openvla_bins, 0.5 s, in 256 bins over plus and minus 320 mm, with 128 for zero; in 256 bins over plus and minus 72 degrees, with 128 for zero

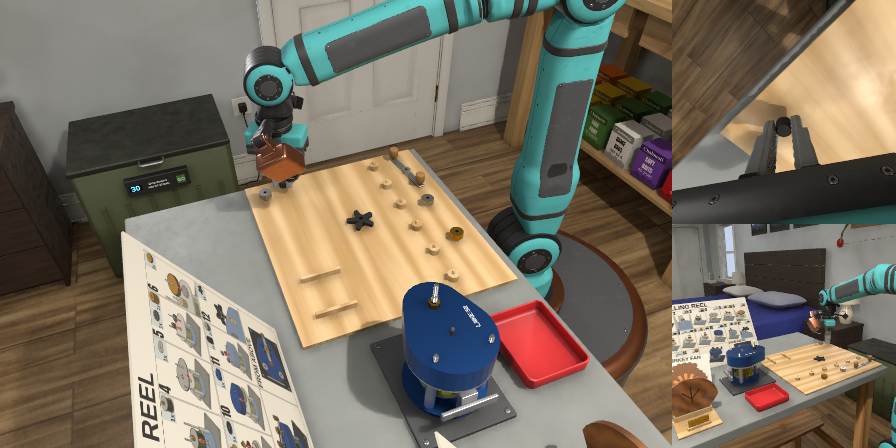R -108 -89 1043, 4 75 66, 98 9 -16, 17. Camera 1510, -4 -75 -66

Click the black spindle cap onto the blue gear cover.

128 124 125 128 128 128 23
